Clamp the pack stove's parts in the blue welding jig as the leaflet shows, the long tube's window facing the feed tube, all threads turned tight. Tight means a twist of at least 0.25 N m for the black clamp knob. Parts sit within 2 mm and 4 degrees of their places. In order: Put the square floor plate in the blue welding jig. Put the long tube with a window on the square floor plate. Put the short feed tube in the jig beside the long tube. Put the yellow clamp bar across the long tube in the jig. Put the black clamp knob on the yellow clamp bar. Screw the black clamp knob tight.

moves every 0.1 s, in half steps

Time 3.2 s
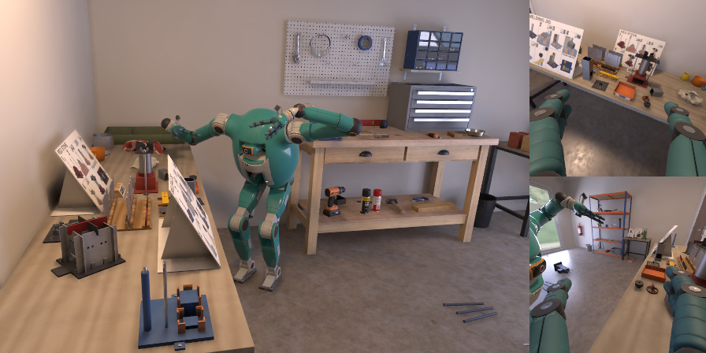C517 R403622827564511424425490435126t500425646i512574647m488574647e393648932 L502598753418538457449485585126t500575645i512426647m488426647e622594788

hold
R500496500 L500496500
R500484500e501506489 L501484502e499492496
R501470502498500501500e503502482 L500468503498500501500e499480496
R501458502e500490482 L500454503e499466498
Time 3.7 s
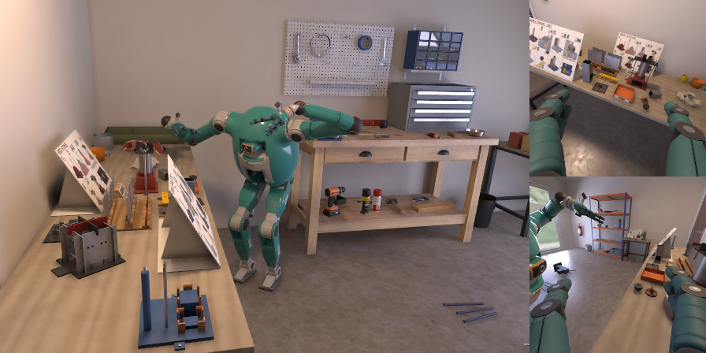C517 R403617827564511424425489435126t500425646i512574647m488574647e393649930 L502593754418538457449486585126t500575645i512426647m488426647e622592787

R501446502e495478481 L501448502e497460500
R500446500e496472485 L501446502e498454501
R500450500e498468488 L501450502e501450504
R500456500498500501500e502466493 L500454500497500500500e502446509
R500454500e501464494 L500452503e502442512
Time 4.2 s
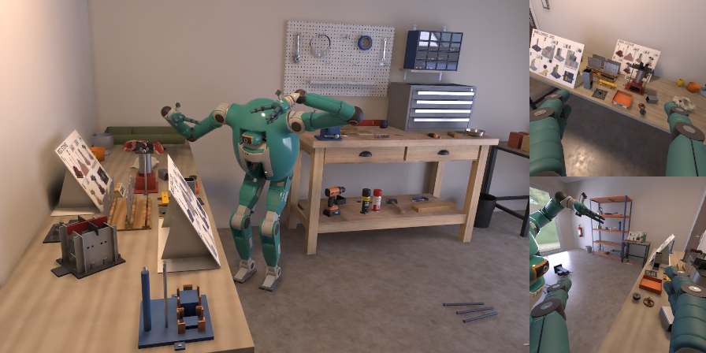C517 R403603827564511424425488435126t500425646i512574647m488574647e393641927 L503579754418537456449487585126t500575645i512426647m488426647e622580788

R501456502e501466494 L500454503e503444513
R500458503e501468494 L501458502e504444515
R500462500e503468495 L500462500e504442517
R500462500e505466496 L500462500e505434522
R500462500500500500500e505464496 L500460500e505424527
